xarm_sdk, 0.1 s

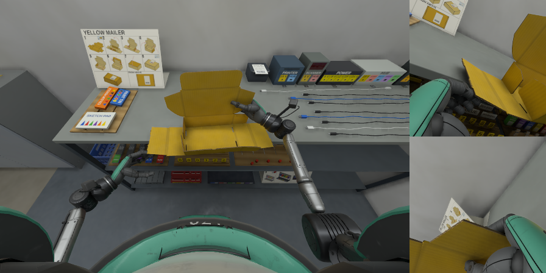R 541 -117 997, 2 98 18, 99 0 -10, 0, tips 19 40 124, 22 53 120, 8 55 124, -12 77 122, -28 79 109. L 342 217 852, 24 -90 -38, -97 -20 -12, 68, tips 15 -5 124, 21 -88 126, 4 -88 126, -12 -89 122, -28 -91 109. Base. Head 0 50. Camera 100 -1 1360, 60 0 -80, 0 -100 0
right.set_servo_cartesian([540.8, -117.0, 996.8, -28.7, -78.0, -61.9])
right.set_gripper_position(0)
right.move_thumb(19.3, 40.2, 123.8)
right.move_index(22.0, 52.7, 120.4)
right.move_middle(8.0, 55.1, 123.8)
right.move_ring(-12.4, 77.3, 121.8)
right.move_little(-27.7, 79.2, 109.0)
left.set_servo_cartesian([341.6, 216.7, 851.6, -161.7, -66.6, -95.0])
left.set_gripper_position(600)
left.move_thumb(14.7, -5.5, 124.4)
left.move_index(21.0, -88.4, 125.6)
left.move_middle(4.1, -88.2, 125.5)
left.move_ring(-12.4, -89.0, 121.6)
left.move_little(-27.9, -91.0, 108.6)
base.move(0.0, 0.0, 0.0)
head.move(-0.1, 50.1)

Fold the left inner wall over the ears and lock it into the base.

right.set_servo_cartesian([540.2, -114.0, 985.7, -34.2, -78.0, -56.3])
right.move_thumb(16.8, 60.9, 114.9)
right.move_index(20.2, 40.8, 114.0)
right.move_middle(5.6, 43.5, 117.6)
right.move_ring(-12.4, 77.9, 121.7)
right.move_little(-27.6, 79.0, 109.0)
left.set_servo_cartesian([344.9, 214.6, 878.7, -154.3, -60.0, -105.1])
left.set_gripper_position(603)
left.move_thumb(14.8, -5.7, 124.3)
left.move_index(21.1, -88.8, 125.7)
left.move_middle(4.1, -88.4, 125.5)
left.move_ring(-12.4, -89.2, 121.6)
left.move_little(-27.9, -91.0, 108.9)
base.move(0.1, 0.0, 0.0)
head.move(0.0, 50.0)
